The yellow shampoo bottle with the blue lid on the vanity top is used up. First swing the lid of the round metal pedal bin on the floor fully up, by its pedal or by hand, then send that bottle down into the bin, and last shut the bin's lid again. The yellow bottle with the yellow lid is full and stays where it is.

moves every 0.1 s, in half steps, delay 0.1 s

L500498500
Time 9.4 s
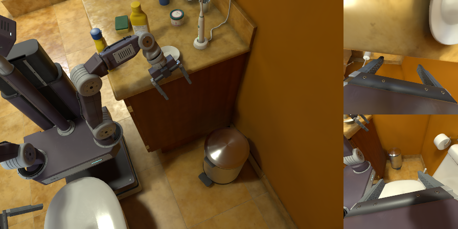C560 R374717274572561533548489413110e316673314 L488721406541588477585472545110e409668385

R500496500 L500496500
R500486500e500488500 L499486498e500488500
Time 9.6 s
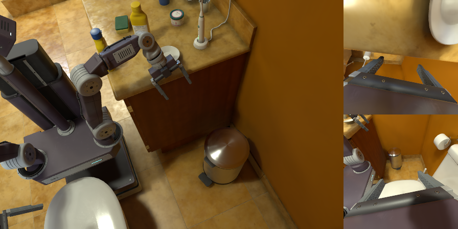C560 R374717274572561533548489413110e316673314 L488720406541588477585472545110e409668385

R497474500e500474500 L499474498e499474498
R497464500e500462500 L498462501e500462500
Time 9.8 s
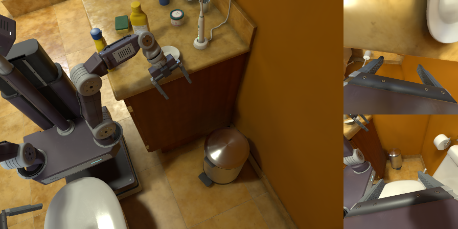C560 R374715274572561533548489413110e316672314 L488719406541588477585472545110e409667385

R499454498e500458500 L498454501e500458500
R500446500e500456500 L500446500e501456502
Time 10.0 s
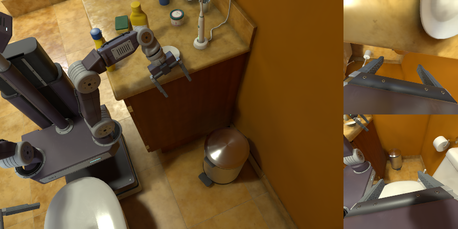C560 R374709274572561533548489413110e316666314 L488713406541588477585472545110e409661385

R500448500e500456500 L499446498e500456500
R500454500e500456500 L499452498e500456500
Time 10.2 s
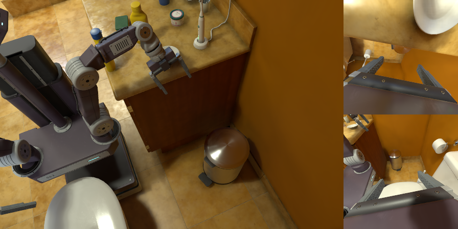C560 R374705274572561533548489413110e316664314 L488709406541588477585472545110e409659385

R499456498e500456500 L499456498e500456500
R499456498e500456500 L500456500e500456500
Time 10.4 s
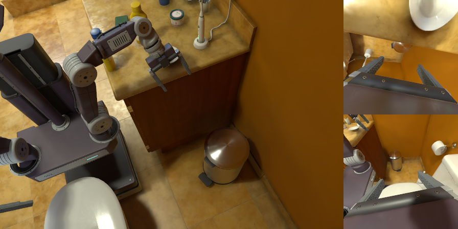C560 R374699274572561533548489413110e316657314 L488703406541588477585472545110e409652385

R500456500e500456500 L500456500e500456500
R500456500e500456500 L500456500e500456500
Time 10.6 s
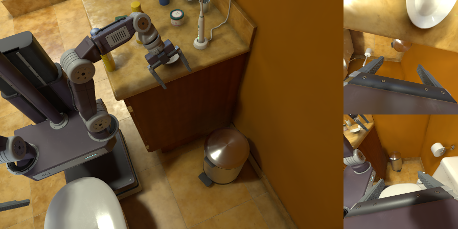C560 R374694274572561533548489413110e316652314 L488698406541588477585472545110e409647385

R498458501e500456500 L497456500e500456500
R497458500e500456500 L497456500e500456500
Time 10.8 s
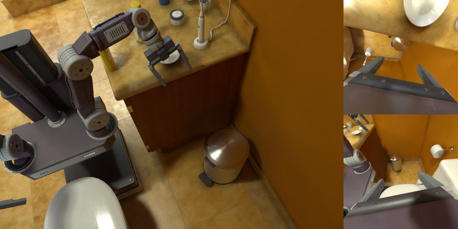C560 R374691274572561533548489413110e316650314 L488695406541588477585472545110e409645385

R499456498e500456500 L500456500e500456500
R499456498e500456500 L500456500e500456500
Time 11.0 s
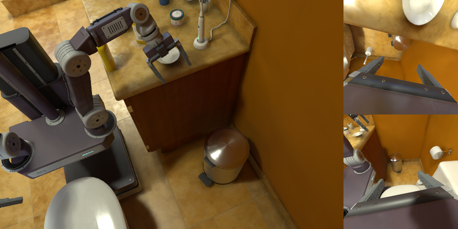C560 R374686274572561533548489413110e316645314 L488690406541588477585472545110e409640385

R500458500e500456500 L500456500e500456500
R500456500e500456500 L499454498e500456500
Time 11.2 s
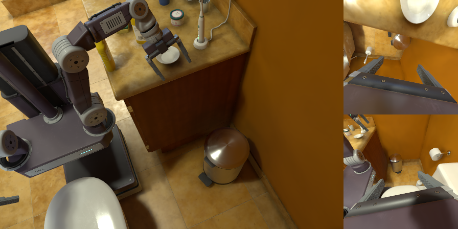C560 R374681274572561533548489413110e316638314 L488684406541588477585472545110e409633385

R500460500e500456500 L499458498e499456498
R497470500e500458500 L497468500e499458498
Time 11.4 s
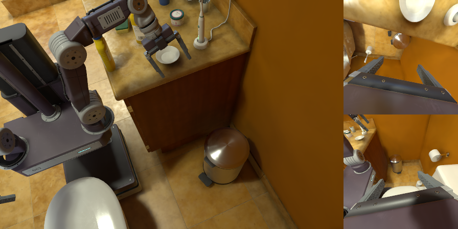C560 R374677274572561533548489413110e316636314 L488681406541588477585472545110e409631385

R497482500e500474500 L498482501e499472498
hold
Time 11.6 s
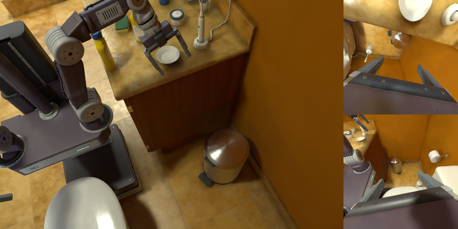C560 R374674274572561533548489413110e316630314 L488678406541588477585472545110e409625385

hold
hold
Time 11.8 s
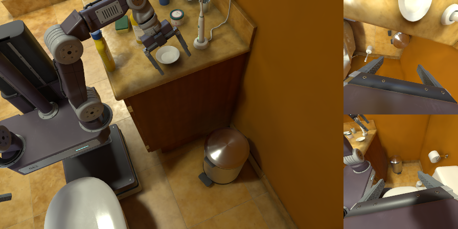C560 R374674274572561533548489413110e316630314 L488678406541588477585472545110e409625385

hold
L507520490499504496460
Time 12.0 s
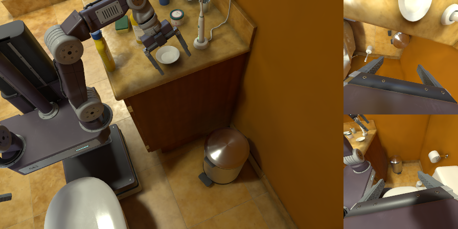C560 R374674274572561533548489413110e316630314 L488678406541588477585472545110e409625385

L518546477499510491460
L525572465498514487460
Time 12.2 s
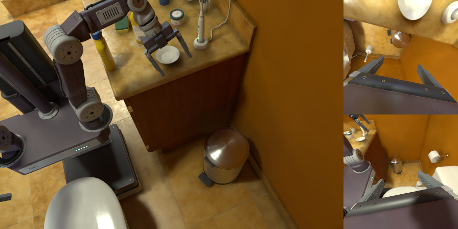C560 R374674274572561533548489413110e316630314 L489681405543587476585470543110e408625385

L530588459496516483460
L530596456497516482480
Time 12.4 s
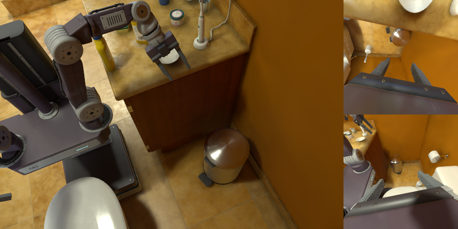C560 R374674274572561533548489413110e316630314 L493692400546584471586465537059e409625385

L532598455500516483500
L531596454501516484500
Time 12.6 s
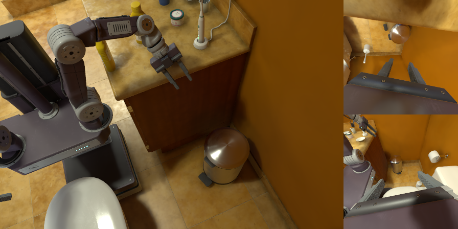C560 R374674274572561533548489413110e316630314 L497702395549581468586460532050e412626386

L530596452501514484500
L530596452504514485500
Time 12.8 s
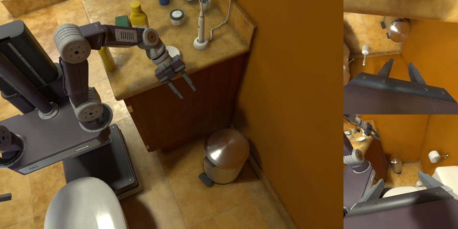C560 R374674274572561533548489413110e316630314 L500710391551579466586457528050e414627387

L530598452506514488500
L527598452509512491500
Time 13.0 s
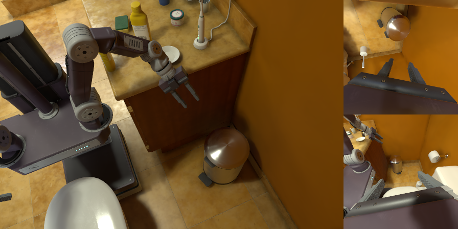C560 R374674274572561533548489413110e316630314 L504723385553577465585452522050e423630389

L523598452510512493500
L518600453510512493500
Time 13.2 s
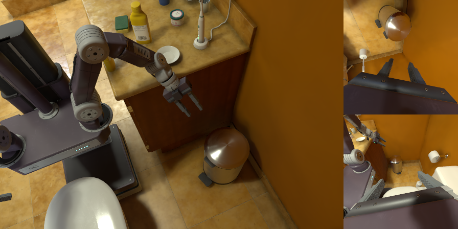C560 R374674274572561533548489413110e316630314 L507734380553577465585449516050e431633390

L515604455511512495500
L511606460511512495500
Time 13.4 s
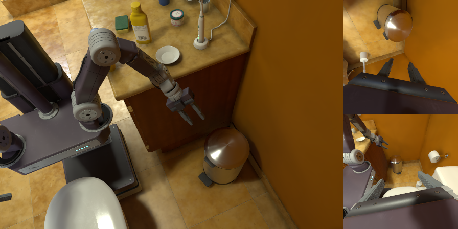C560 R374674274572561533548489413110e316630314 L508745375553577465584447511050e439638390

L510606466513512494500
L509606471513510491500
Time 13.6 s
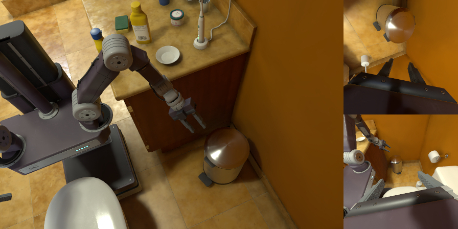C560 R374674274572561533548489413110e316630314 L510756372552578466584446505050e448645389

L507608475514510488500
L501610484511510485500
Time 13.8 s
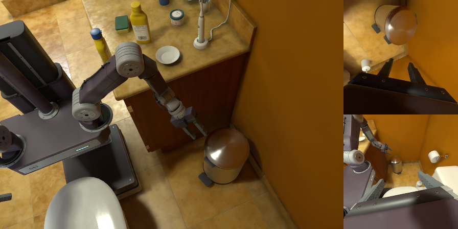C560 R374674274572561533548489413110e316630314 L511768369554578467582443499050e456654388

L497610490512508482500
L492608496514506478500
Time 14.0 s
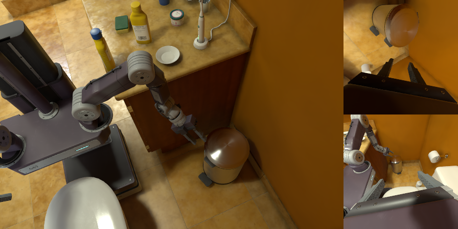C560 R374674274572561533548489413110e316630314 L510777368556576468579439495050e459659388

L484608499514506475500
L482606503515506472500
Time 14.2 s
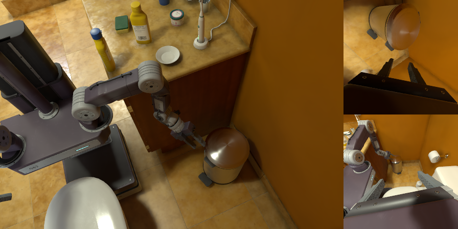C560 R374674274572561533548489413110e316630314 L509791367562572470573433489050e468678387

L481602504514504471500
L481584504513502476500
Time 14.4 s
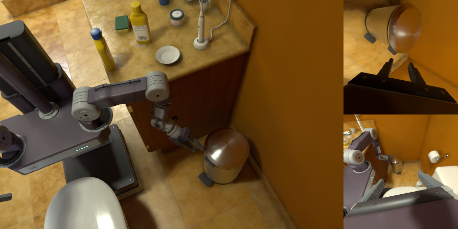C560 R374674274572561533548489413110e316630314 L508799367567569472568428485050e469686387

L484562502510502483500
L491532501506502488500
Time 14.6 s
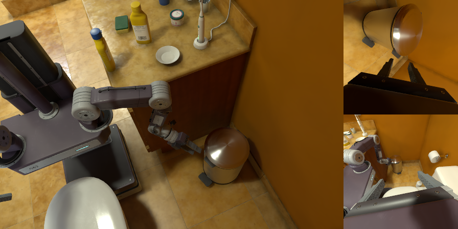C560 R374674274572561533548489413110e316630314 L506808367572565474562424481050e470699387

L496510501
hold
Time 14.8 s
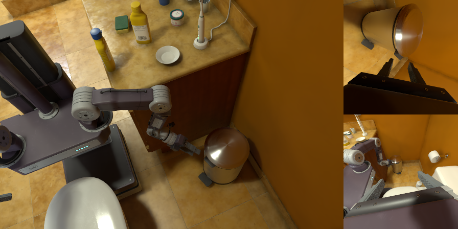C560 R374674274572561533548489413110e316630314 L505811367574562475559422479050e470706386

hold
hold
hold
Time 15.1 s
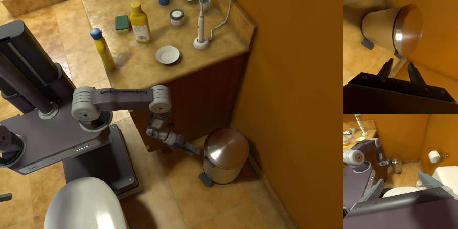C560 R374674274572561533548489413110e316630314 L505811367574562475559422479050e469706386

L500496500
hold
hold
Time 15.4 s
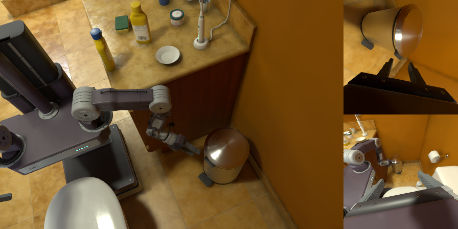C560 R374674274572561533548489413110e316630314 L505810367574562475559422479050e469706386

hold
L509520499
L520544498499502498500
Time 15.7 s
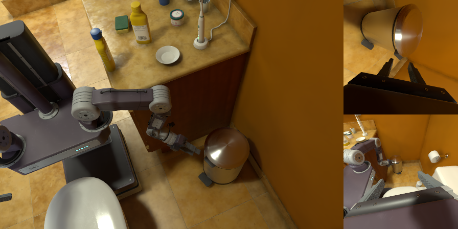C560 R374674274572561533548489413110e316630314 L506811367574562475559422479050e469707386

L535560495498502497500
L545562490498502497476
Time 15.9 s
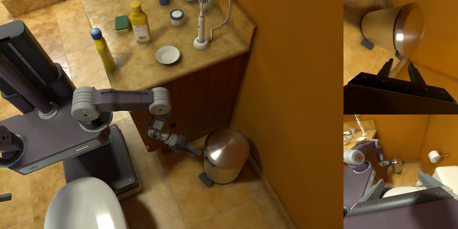C560 R374674274572561533548489413110e316630314 L508817367574562474558421479050e468714386

L544554486499502498500
L538542488
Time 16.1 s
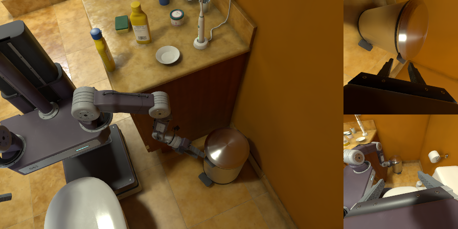C560 R374674274572561533548489413110e316630314 L512822366575561473557421479050e467717385

L530530491
L523520491500500500500
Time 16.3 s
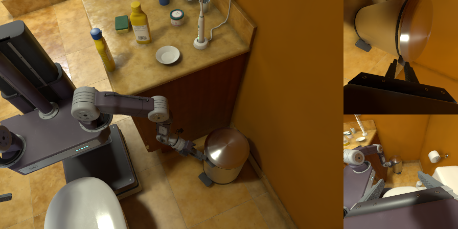C560 R374674274572561533548489413110e316630314 L517828365575560472557420479026e465724383

L514508495
hold
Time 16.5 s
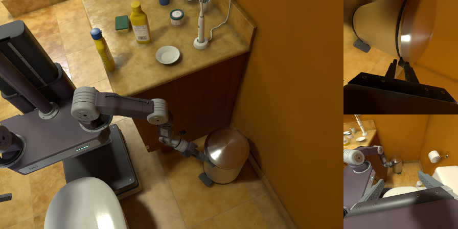C560 R374674274572561533548489413110e316630314 L519830364575560472557420479026e465725383

L498486501497496502500
L498472501492494506500
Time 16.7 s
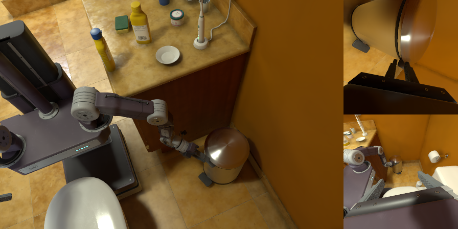C560 R374674274572561533548489413110e316630314 L520830364575560472557420479026e465724382

L504452502485490510500
L508432504480484514500
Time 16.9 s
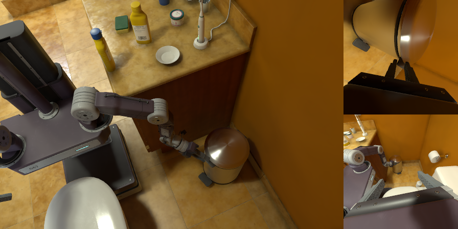C560 R374674274572561533548489413110e316630314 L520827364574562472560421484026e467719383

L514416510476480515500
L519408513474480516500
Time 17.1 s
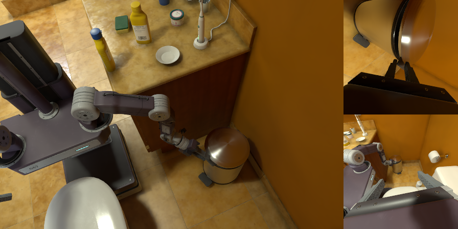C560 R374674274572561533548489413110e316630314 L521819364572564472565424494026e469710384

L524406517474478516500
L531404522474478516500
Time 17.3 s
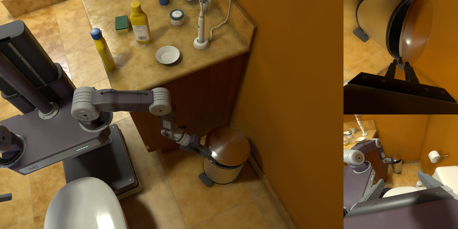C560 R374674274572561533548489413110e316630314 L522812366571565472568427503026e470704385

L538404529473476514500
L545404536475476513500
